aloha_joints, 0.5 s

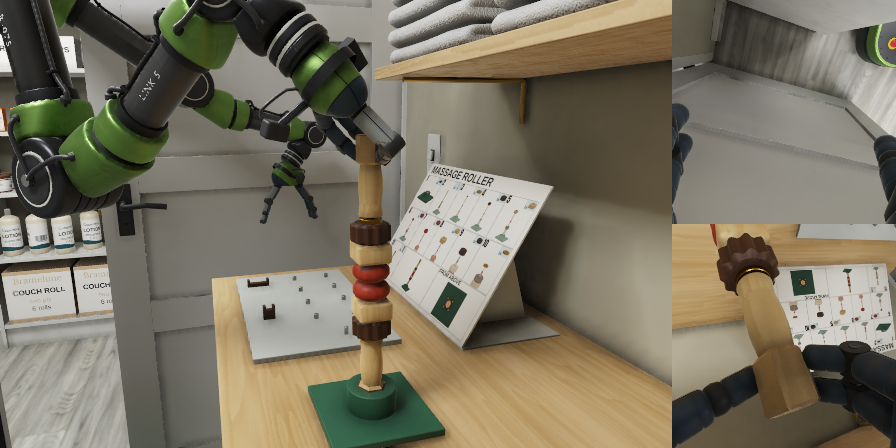R joints 54 5 127 11 -88 -123, 444 -517 331, 67 24 -71, -8 96 25, 24, tips 0 -21 128, 12 19 130, -12 21 130. L joints 2 48 28 -1 -116 -2, 636 241 108, 0 0 -100, -100 0 0, 126, tips 0 75 145, 12 -74 147, -12 -74 147. Torso joints 816. Base. Camera 141 -995 378, 45 87 -22, 89 -46 -1
[0.033, 0.831, 0.490, -0.025, -2.019, -0.037, 1.00, 0.000, 0.075, 0.145, 0.012, -0.074, 0.147, -0.012, -0.074, 0.147, 0.937, 0.082, 2.219, 0.199, -1.527, -2.155, 0.19, 0.000, -0.021, 0.128, 0.012, 0.019, 0.130, -0.012, 0.021, 0.130, 0.816, 0.000, 0.000, 0.000]

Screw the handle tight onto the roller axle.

[0.033, 0.830, 0.493, -0.024, -2.020, -0.037, 1.00, 0.000, 0.075, 0.145, 0.012, -0.074, 0.147, -0.012, -0.074, 0.147, 0.679, -0.006, 2.323, -0.417, -1.611, -1.518, 0.07, 0.000, -0.008, 0.121, 0.012, 0.006, 0.124, -0.012, 0.011, 0.126, 0.816, 0.000, 0.000, 0.000]
